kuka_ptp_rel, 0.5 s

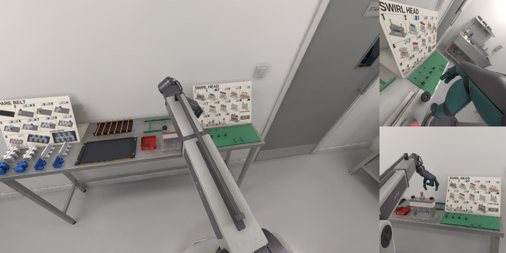R joints -10 101 183 -38 -106 93, 701 5 231, 0 0 -100, -3 -100 0, 62, tips 15 9 122, 24 86 123, 6 86 123, -9 31 79, -18 32 70. Torso joints 680. Base. Head -12 43. Camera 35 154 786, 72 -15 -68, -21 -98 0

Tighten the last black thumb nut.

PTP_REL {A1 2.31, A2 3.91, A3 -78.9, A4 6.21, A5 18.83, A6 -32.90}
GRIP(80.0)
SET_thumb({thumb_x -0.1, thumb_y -5.2, thumb_z 0.0})
SET_index({index_x 0.1, index_y 4.9, index_z -1.0})
SET_middle({middle_x 0.0, middle_y 4.9, middle_z 0.0})
